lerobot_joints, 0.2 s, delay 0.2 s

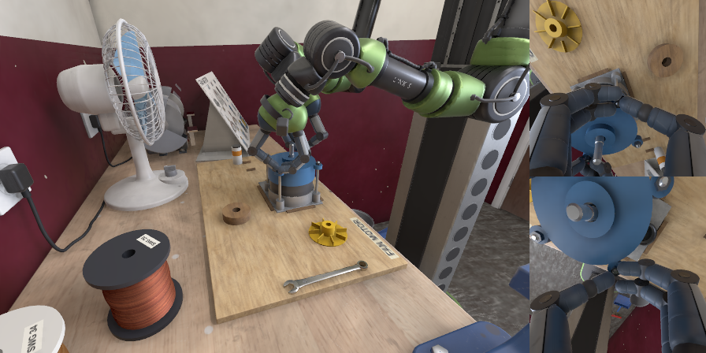R joints -25 12 97 45 -107 100, 457 39 109, -2 4 -100, 48 -88 -5, 1, tips 0 -12 129, 12 8 131, -12 4 131. L joints -7 5 106 15 -71 160, 553 134 107, 4 -3 -100, 89 -46 5, 0, tips 0 11 127, 12 -4 129, -12 -8 131. Torso joints 749. Base. Camera 721 562 322, -27 -86 -44, -95 32 -3
{"right_j1.pos": -24.6, "right_j2.pos": 12.5, "right_j3.pos": 96.7, "right_j4.pos": 44.8, "right_j5.pos": -106.6, "right_j6.pos": 100.2, "right_grip.pos": 1, "right_thumb_x.pos": 0.0, "right_thumb_y.pos": -11.9, "right_thumb_z.pos": 129.3, "right_index_x.pos": 11.5, "right_index_y.pos": 8.5, "right_index_z.pos": 131.4, "right_middle_x.pos": -11.5, "right_middle_y.pos": 4.0, "right_middle_z.pos": 130.7, "left_j1.pos": -6.9, "left_j2.pos": 4.7, "left_j3.pos": 106.4, "left_j4.pos": 15.0, "left_j5.pos": -70.7, "left_j6.pos": 159.6, "left_grip.pos": 0, "left_thumb_x.pos": 0.0, "left_thumb_y.pos": 10.7, "left_thumb_z.pos": 127.4, "left_index_x.pos": 11.5, "left_index_y.pos": -4.1, "left_index_z.pos": 129.1, "left_middle_x.pos": -11.5, "left_middle_y.pos": -8.4, "left_middle_z.pos": 130.5, "t1.pos": 748.6, "forward.pos": 0.0, "left.pos": 0.0, "turn_left.pos": 0.0}

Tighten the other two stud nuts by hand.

{"right_j1.pos": -29.5, "right_j2.pos": 2.9, "right_j3.pos": 108.7, "right_j4.pos": 24.2, "right_j5.pos": -75.9, "right_j6.pos": 145.5, "right_grip.pos": 0, "right_thumb_x.pos": 0.0, "right_thumb_y.pos": -7.2, "right_thumb_z.pos": 127.4, "right_index_x.pos": 11.5, "right_index_y.pos": 5.1, "right_index_z.pos": 128.9, "right_middle_x.pos": -11.5, "right_middle_y.pos": 1.4, "right_middle_z.pos": 129.2, "left_j1.pos": -1.3, "left_j2.pos": 13.6, "left_j3.pos": 94.9, "left_j4.pos": 42.4, "left_j5.pos": -96.3, "left_j6.pos": 110.2, "left_grip.pos": 0, "left_thumb_x.pos": 0.0, "left_thumb_y.pos": 10.3, "left_thumb_z.pos": 127.5, "left_index_x.pos": 11.5, "left_index_y.pos": -3.9, "left_index_z.pos": 129.2, "left_middle_x.pos": -11.5, "left_middle_y.pos": -6.0, "left_middle_z.pos": 129.1, "t1.pos": 748.6, "forward.pos": -0.1, "left.pos": 0.0, "turn_left.pos": 0.0}
